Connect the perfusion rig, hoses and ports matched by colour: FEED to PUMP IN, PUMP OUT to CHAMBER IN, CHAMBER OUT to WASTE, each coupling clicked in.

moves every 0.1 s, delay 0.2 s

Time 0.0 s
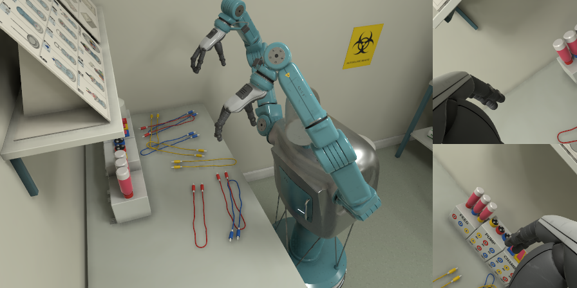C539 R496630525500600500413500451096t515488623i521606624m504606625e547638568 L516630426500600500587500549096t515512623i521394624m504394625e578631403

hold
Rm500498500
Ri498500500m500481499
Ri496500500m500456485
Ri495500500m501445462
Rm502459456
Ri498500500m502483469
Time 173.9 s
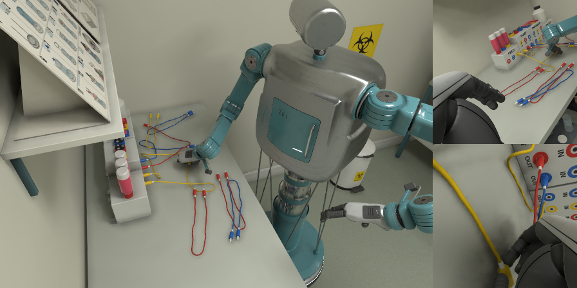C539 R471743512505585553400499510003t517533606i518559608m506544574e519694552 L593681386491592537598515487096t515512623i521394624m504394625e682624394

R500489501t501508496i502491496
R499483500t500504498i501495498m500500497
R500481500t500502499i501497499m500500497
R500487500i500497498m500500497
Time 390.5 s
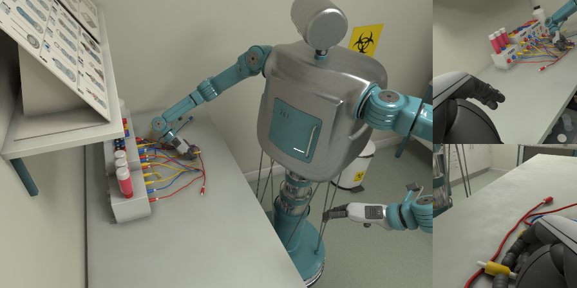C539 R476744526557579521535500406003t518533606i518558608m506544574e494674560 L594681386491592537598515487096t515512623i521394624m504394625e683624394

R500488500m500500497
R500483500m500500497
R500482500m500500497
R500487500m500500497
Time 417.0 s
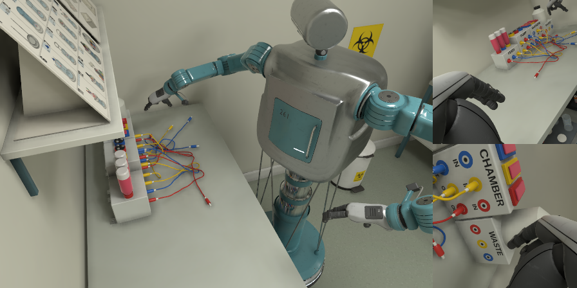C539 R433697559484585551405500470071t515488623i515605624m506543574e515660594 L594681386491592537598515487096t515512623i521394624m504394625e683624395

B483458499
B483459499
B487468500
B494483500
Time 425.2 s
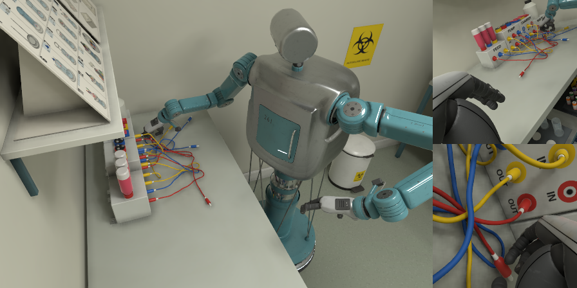C539 R421740558484590540407500465010t518529607i518565606m506543574e509703590 L586698407491592537598515487096t515512623i521394624m504394625e672633414

R498509500i499502503
R500509501
hold
Ri500500499
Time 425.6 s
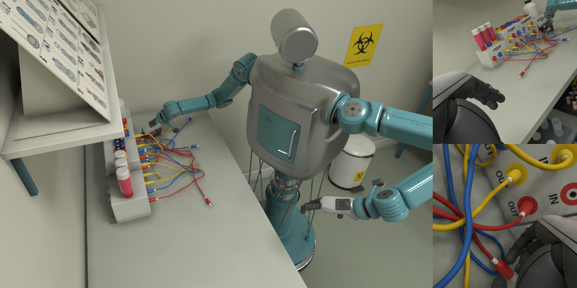C539 R420742557485590540406500465011t518529607i517566608m506543574e508703589 L586699407491592537598515487096t515512623i521394624m504394625e672633414

Ri500499499
hold
hold
hold
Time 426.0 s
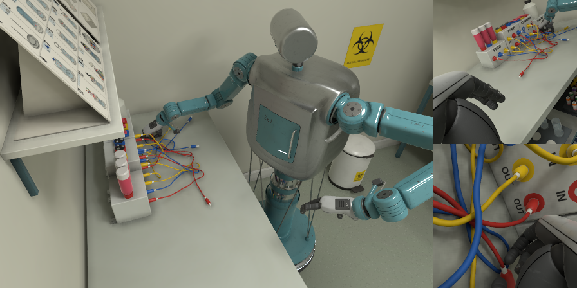C539 R420743558485590540406500465011t517528607i517566608m506543574e508703589 L586698407491592537598515487096t515512623i521394624m504394625e672633414

R499500502503500501500
R499500504507501502500
R499500505508501503500
R499500504506501503500
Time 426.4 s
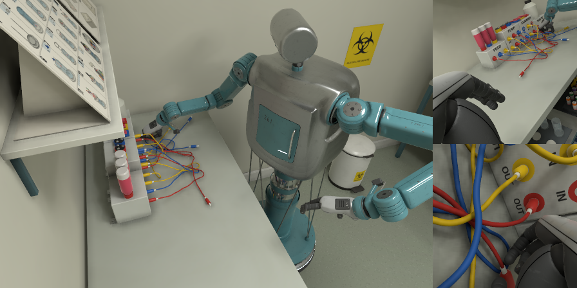C539 R420743558484590542406500465011t517528607i517566608m506543574e508703589 L586698407491592537598515487096t515512623i521394624m504394625e672633414

hold
hold
hold
R501500500494497497500t500503500i500497500
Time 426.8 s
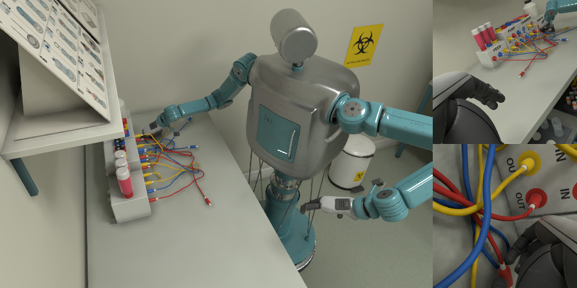C539 R419743560482585549406500466011t517528607i517566608m506543574e508704588 L586698407491592537598515487096t515512623i521394624m504394625e672633414

R503500500489494495500t500505500i501495500
R502499501491496497500i501495500
R501500500496499499500i501495500
Ri500495500
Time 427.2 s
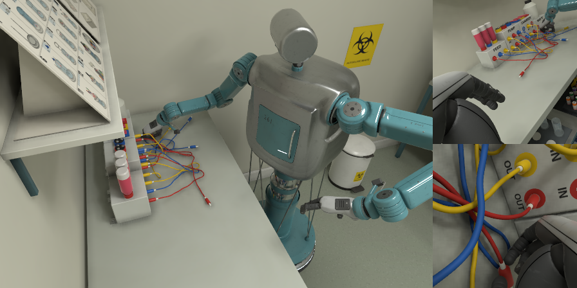C539 R420743560483590540408500461006t518532607i518562608m506543574e509702592 L586698407491592537598515487096t515512623i521394624m504394625e672633414

R500500500i500499500
Rt501502498i501495498m500500499
Rt501508496i502491495m500500497
R500495500t501511494i502487493
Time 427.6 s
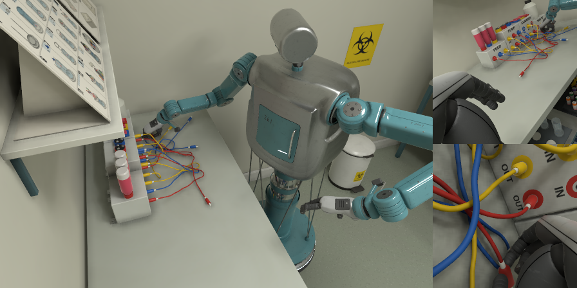C539 R420743560484591539408500461004t517533607i518559609m506543574e509702592 L586698407491592537598515487096t515512623i521394624m504394625e672633414

R500488500m500500497
R500482500t501511495m500500497
R500481500m500500497
R500488500m500500497
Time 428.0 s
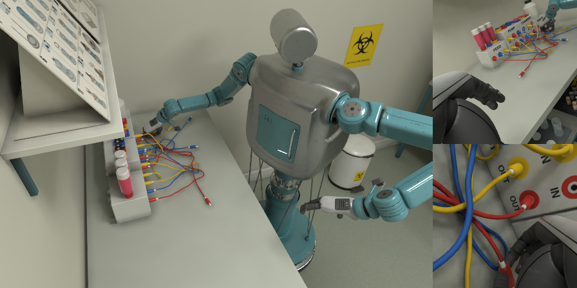C539 R420740560484591539408500461001t518534606i518557608m506543571e509701593 L586698407491592537598515487096t515512623i521394624m504394625e672633414

R500495500m500500497
hold
Rm500500497
hold
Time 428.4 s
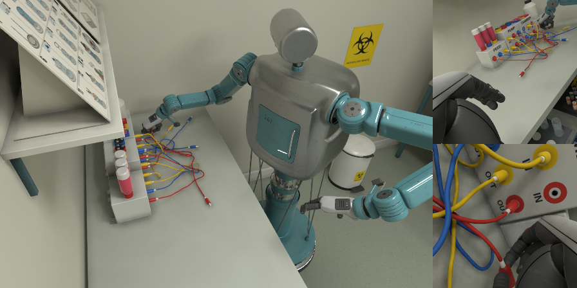C539 R420735560484591539408500461001t518535606i518557608m506544567e508700593 L586698407491592537598515487096t515512623i521394624m504394625e672633414

R500498499500496500500t502515492i504484490m500501498
R500494497500490500500t502518490i504482488m500501498
R500489494500482501500t502519489i504481487
R501482491499472502500i504481488m500501499
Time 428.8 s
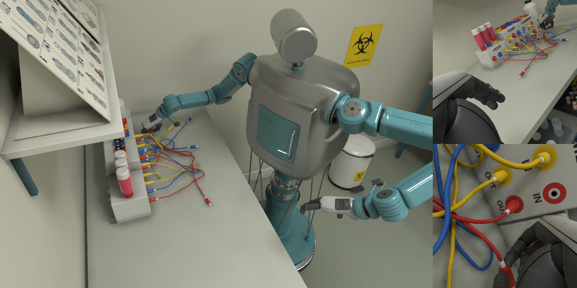C539 R420735559483591539409500459001t518535606i518557608m506544564e508700594 L586698407491592537598515487096t515512623i521394624m504394625e672633414

R502477489499464502500
R502474487498459502500
R501475486498458501500
R501475485498458501500e484459518
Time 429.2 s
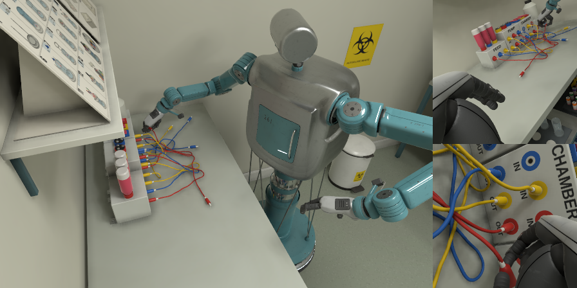C539 R420728556468590529430498429001t517535605i519557608m506545563e507690604 L586698407491592537598515487096t515512623i521394624m504394625e672633414

R500477485497458501500e481472506
R497481486497459501500e476483496
R492490487497462501500
R487503488497468500500
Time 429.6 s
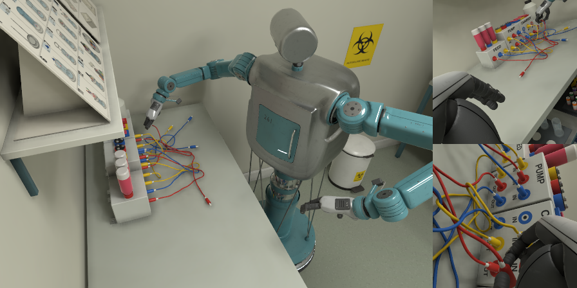C539 R420717548456590499490494401001t517535605i519557608m506545563e498673611 L586698407491592537598515487096t515512623i521394624m504394625e672633414

R485509491497477500500
R487510495499488500500
R492507497500495500500
R497503499
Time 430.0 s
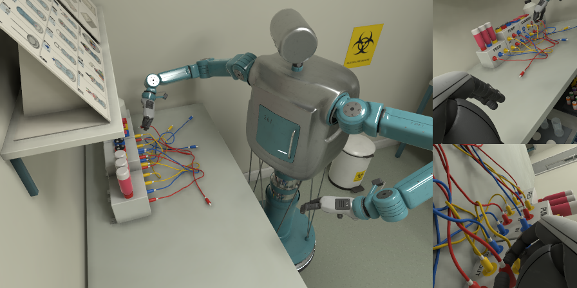C539 R415718543460589479530491405001t517535605i519557608m506545563e487671603 L586698407491592537598515487096t515512623i521394624m504394625e672633414

R499501500
hold
hold
R498500497500499500500
